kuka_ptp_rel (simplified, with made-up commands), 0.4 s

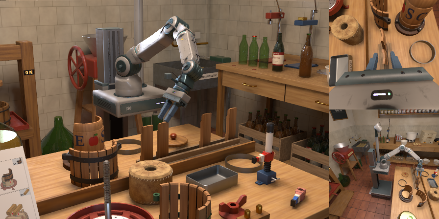R joints -21 53 -42 81 -7 51 88, 660 -177 200, 0 -62 -78, -100 0 0, 36. Torso joints 542. Base. Camera 1958 -1068 681, -79 54 -27, 57 82 0

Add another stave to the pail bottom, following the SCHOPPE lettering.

PTP_REL {A1 0.90, A2 2.52, A3 0.45, A4 0.61, A5 0.47, A6 -3.19, A7 0.76}
